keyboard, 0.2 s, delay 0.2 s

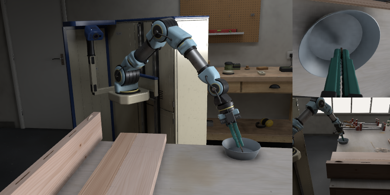R 360 486 1058, 30 90 -32, 94 -34 -8, 2. Camera 531, -1 25 97, 100 4 0

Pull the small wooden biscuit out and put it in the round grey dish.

> x2
